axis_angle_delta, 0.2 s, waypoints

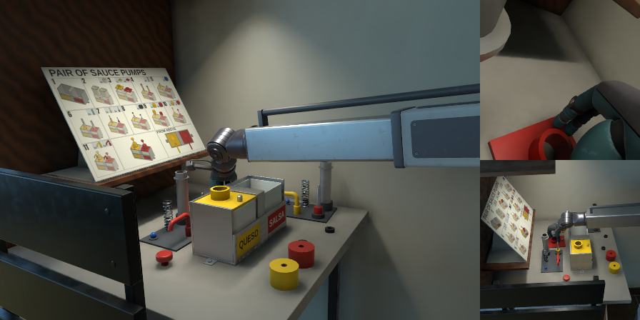R 868 -299 26, 0 -1 -100, 50 -87 1, 55, tips 15 12 122, 24 82 123, 6 83 123, -8 31 78, -18 32 70. Base. Camera 385 603 388, 40 -89 -22, -91 -41 -3

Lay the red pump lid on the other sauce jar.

position: 0.0 0.0 0.0; gripper: 5.0; thumb: 0.0 0.3 0.0; index: 0.0 -0.4 0.0; middle: 0.0 -0.4 0.0; ring: 0.0 0.0 -0.1; little: 0.0 0.0 0.1
base: 0.0 0.0 0.0
